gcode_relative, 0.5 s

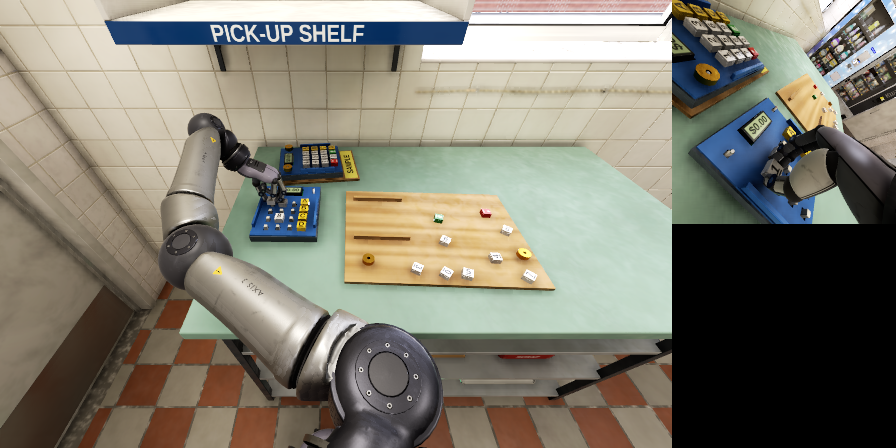R 434 -489 50, 0 0 -100, -93 -36 0, 16, tips 12 24 104, 19 51 106, 5 53 105, -9 36 47. Base. Head -67 45. Camera 83 -77 465, 28 -65 -70, -92 -39 0

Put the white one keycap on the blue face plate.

G91 G1 X0.0 Y0.0 Z-3.8 A0.2 B0.1 C-1.6 S0.7
